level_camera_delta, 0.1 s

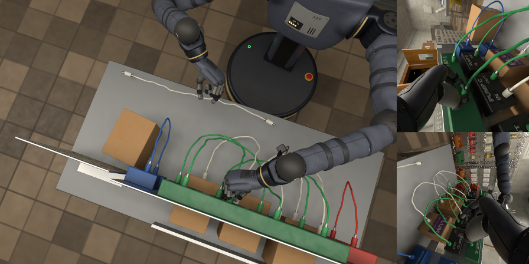R 10 995 276, -23 69 -68, 95 0 -32, 14, tips 16 26 124, 15 67 125, 7 43 74, -10 40 66, -22 39 59. L 78 983 -33, -25 71 -65, 93 0 -36, 6, tips 17 -31 124, 16 -60 125, 7 -45 63, -10 -43 56, -22 -42 51. Base. Camera 1345, -2 99 16, 100 2 0

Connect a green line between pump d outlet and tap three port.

R500500500500500500501t501500500i500501500m500500500r500500500l500500500 L500500500500500500504t500503500i499497500m500500500r500500500l501501501 B500500500
